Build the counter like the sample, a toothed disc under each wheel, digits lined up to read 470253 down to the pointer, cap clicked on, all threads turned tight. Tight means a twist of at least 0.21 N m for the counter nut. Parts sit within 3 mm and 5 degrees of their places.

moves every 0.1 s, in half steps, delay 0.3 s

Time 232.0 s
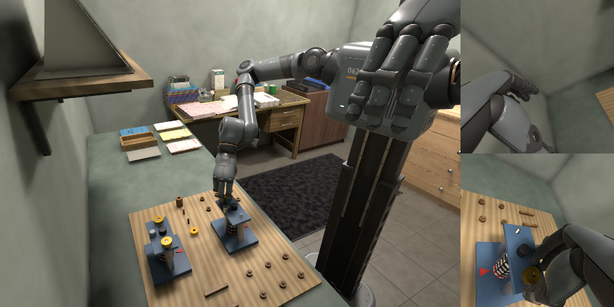C529 R498634418499600501484501401031t516522624i526570625m506570624r487541567e519554523 L547525323500600500576500565096t517513622i529394623m506393625r482393621e656477350

R500498498500422498500
R500500500502404498500
R500498498500390500500
R500498498500384500500
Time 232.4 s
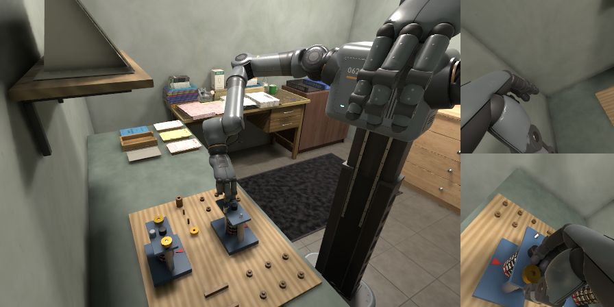C529 R497634418499600500535501406031t517523624i526570625m506570624r487541567e513549516 L547525323500600500576500565096t517513622i529394623m506393625r482393621e656477350

R500500498502382500500
R502500498502382500500
R500500500502384502500e491506411
R500500502502382502500
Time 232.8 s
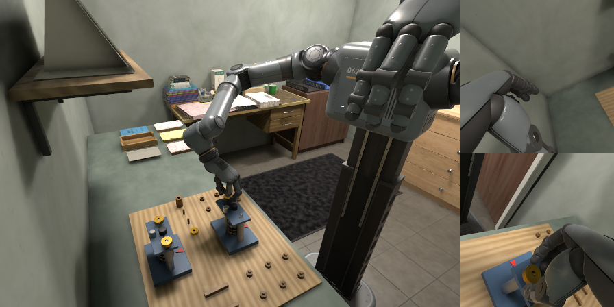C529 R498634418499600499590500457031t517523624i526570625m506570624r487541567e509558501 L547525323500600500576500565096t517513622i529394623m506393625r482393621e656477350

R500502500502382502500e495490429
R502504500502382502500e492472443
R500504502502400502500e491460459
R500502502502446502500
